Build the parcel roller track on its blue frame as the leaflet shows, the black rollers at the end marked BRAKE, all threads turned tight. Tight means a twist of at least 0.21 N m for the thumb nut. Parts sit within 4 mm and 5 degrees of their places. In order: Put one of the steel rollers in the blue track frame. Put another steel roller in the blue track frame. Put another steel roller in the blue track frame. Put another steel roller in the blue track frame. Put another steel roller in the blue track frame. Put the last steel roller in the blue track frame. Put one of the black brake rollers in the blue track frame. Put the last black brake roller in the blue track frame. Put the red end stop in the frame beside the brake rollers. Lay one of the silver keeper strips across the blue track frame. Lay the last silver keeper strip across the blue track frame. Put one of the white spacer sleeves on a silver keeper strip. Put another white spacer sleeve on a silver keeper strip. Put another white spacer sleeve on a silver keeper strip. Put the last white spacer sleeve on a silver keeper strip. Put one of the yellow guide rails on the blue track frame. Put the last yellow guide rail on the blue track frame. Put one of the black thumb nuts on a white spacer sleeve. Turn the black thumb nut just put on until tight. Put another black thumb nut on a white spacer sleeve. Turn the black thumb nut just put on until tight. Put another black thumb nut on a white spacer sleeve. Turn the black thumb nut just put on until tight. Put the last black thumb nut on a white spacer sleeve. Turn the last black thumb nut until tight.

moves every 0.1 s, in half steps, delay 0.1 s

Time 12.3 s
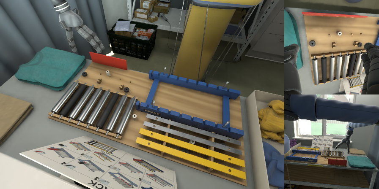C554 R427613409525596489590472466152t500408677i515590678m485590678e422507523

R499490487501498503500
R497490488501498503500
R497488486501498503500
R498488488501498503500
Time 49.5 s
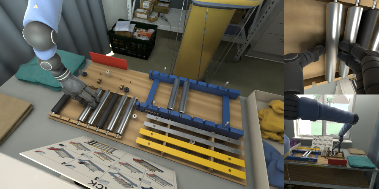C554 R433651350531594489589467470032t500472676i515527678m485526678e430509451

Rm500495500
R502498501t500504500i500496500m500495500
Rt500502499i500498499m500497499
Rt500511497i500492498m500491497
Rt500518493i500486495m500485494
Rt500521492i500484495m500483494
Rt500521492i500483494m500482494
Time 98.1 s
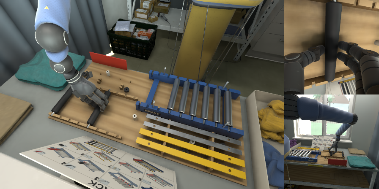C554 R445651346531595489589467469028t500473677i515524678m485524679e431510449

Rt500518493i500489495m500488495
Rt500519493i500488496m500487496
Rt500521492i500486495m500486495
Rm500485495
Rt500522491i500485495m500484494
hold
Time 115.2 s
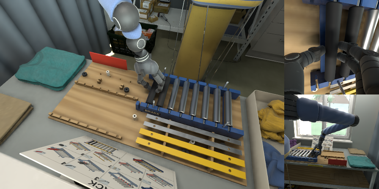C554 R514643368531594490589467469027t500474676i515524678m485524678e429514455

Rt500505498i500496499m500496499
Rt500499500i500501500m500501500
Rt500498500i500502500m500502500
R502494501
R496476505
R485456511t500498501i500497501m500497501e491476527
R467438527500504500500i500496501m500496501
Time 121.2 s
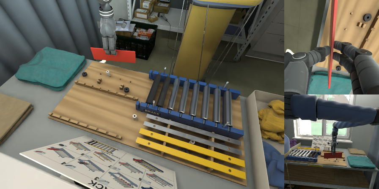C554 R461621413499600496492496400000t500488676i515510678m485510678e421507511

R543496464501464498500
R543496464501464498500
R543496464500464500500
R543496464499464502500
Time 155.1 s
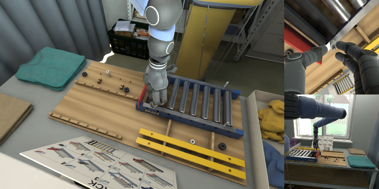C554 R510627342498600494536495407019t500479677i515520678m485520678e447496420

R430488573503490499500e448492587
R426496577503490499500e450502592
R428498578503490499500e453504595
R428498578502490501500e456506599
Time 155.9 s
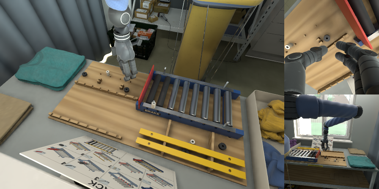C554 R476623377501600495551495414019t500479677i515520678m485520678e425495469

R426498577502490501500
R428506578502490501500
R429514576502490501500
R435534570500492500500
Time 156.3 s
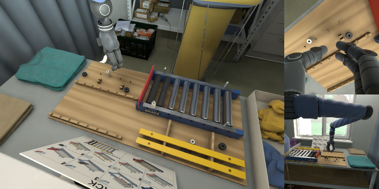C554 R459624394502600496557496418019t500479677i515520678m485520678e421499493

R445550559500496500500
R461550542502498501500
R478538526
R493520512
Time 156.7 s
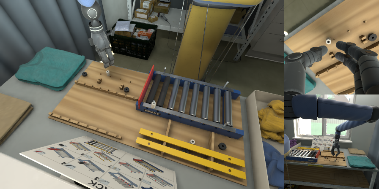C554 R449633405503600497560496420019t500479677i515520678m485520678e420503502

hold
hold
hold
R504514500
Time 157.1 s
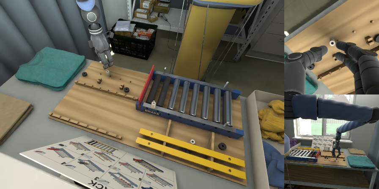C554 R448636407502600497560496420019t500479677i515520678m485520678e420503503

R505536498
R504550500498500499500
R503552499
R501542503
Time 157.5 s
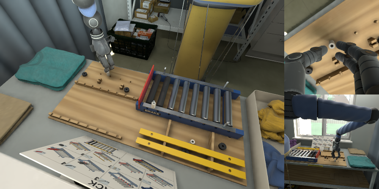C554 R448645406503600497560496420019t500479677i515520678m485520678e420506499

R503526503
R504510502
hold
hold
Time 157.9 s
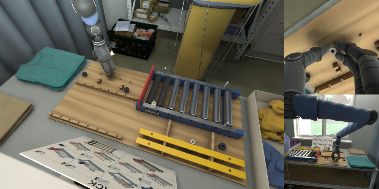C554 R448651406503600496560495420019t500479677i515520678m485520678e421507497

Rt500504500i500496500m500495500
Rt500505500i500495500m500494500
Rt500505500i500495500m500494500
Rt500505500i500495500m500494500
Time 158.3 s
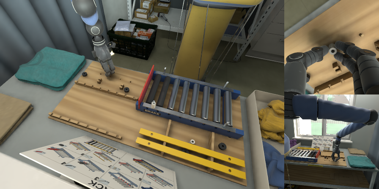C554 R448651406503600496560495420011t500482677i515516678m485516679e421507498

Rt500505500i500495500m500494500
Rt500501499i500499499m500498499
R504498502t500503498i500498498m500497498
Rt500506497i500496498m500495497
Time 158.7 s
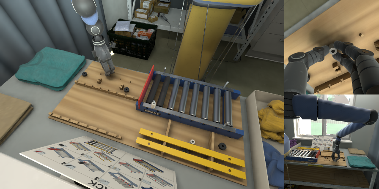C554 R448651406503600496560495420007t500484677i515514678m485513679e421507498

Rt500508497i500494498m500494497
hold
hold
R502474501
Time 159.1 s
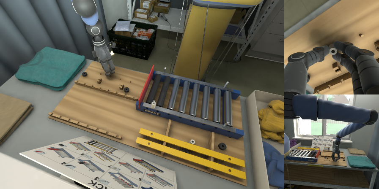C554 R448651406503600496560495420005t500485676i515513678m485512678e421507497

R504448502m500495498
R511424500
R520406500
R532398496
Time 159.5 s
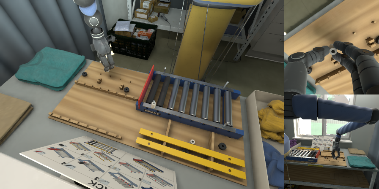C554 R449639406503600495560495420005t500485676i515513678m485512678e420505502

R544404493
R567424489
R586448486
R598472483
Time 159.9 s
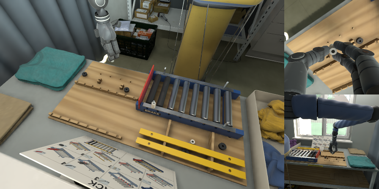C554 R464619403502600495560495420005t500485676i515513678m485512678e420502501

R605490482
R607496482
R609498483e512474410
R607498482e517470403
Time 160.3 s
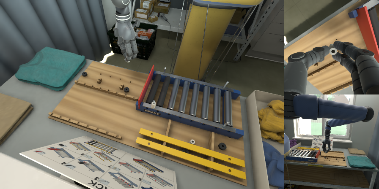C554 R487619399502600496560496420005t500485676i515513678m485512678e422499481

R607494482e522486403
R606496486e525496404
R607498484e528498403
R605500483e533498401
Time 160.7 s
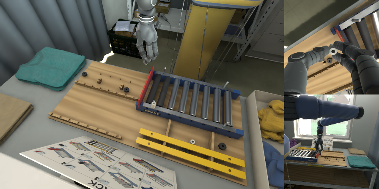C554 R507618395502600496560496420005t500485676i515513678m485512678e426496463

R600498484
R578498490
R552496494
R527496498
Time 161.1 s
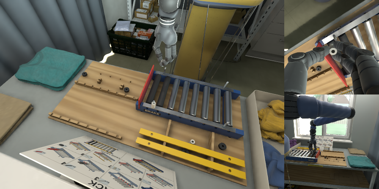C554 R527618392502600496560496420005t500485676i515513678m485512678e436496439

hold
hold
R508508506501500498500
R514520508503500497500
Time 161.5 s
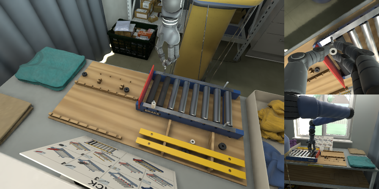C554 R528619392503600496560495420005t500485676i515513678m485512678e436496438

R511520505
R506518502
R503522503
R501528503e500516500
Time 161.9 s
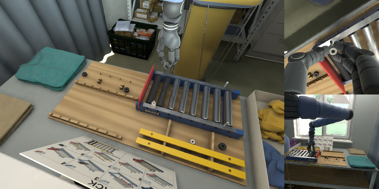C554 R530624392504600498560496420005t500485676i515513678m485512678e436499437

R502534501
R504538502
R503534503
R502526501
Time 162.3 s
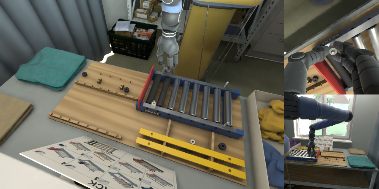C554 R529633393504600498560496420005t500485676i515513678m485512678e437505435

R504512502
hold
hold
hold
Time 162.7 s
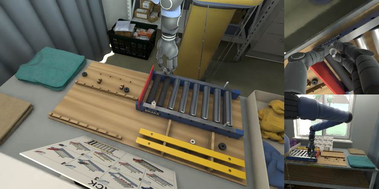C554 R529635393504600498560496420005t500485676i515513678m485512678e437506435

R502498501t500504498i500498499m500498499
Rt500501500i500499500m500499500
Rt500498500i500501500m500501500
Rt500497500i500503500m500503500
Rt500496500i500504500m500504500
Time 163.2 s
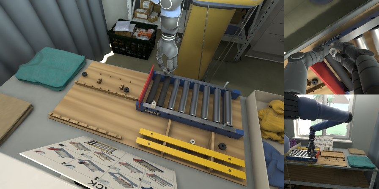C554 R529635393504600498560496420008t500483676i515514678m485514678e437506435

Rt500496500i500504500m500504500
Ri500503500m500504500
Ri500502500m500503500
R504484502i500502500
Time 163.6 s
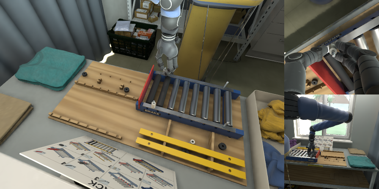C554 R529635393504600498560496420016t500479676i515518678m485518678e437506435

R504462502
R505446487500496500500t500498500i500503500m500502500e499466502
R513442460500492500500i500502500m500502500e512462481
R521454431499486502500e523468460
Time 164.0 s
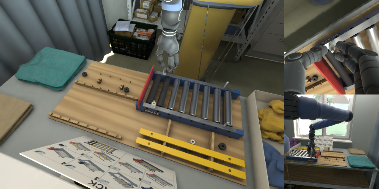C554 R530628391504600497561496421019t500479676i515520678m485520678e437502435

R527478410501476503500e536484439
R530494398502470501500e544492432
R529498395500470500500e548494433
R528496397497470501500e545494439
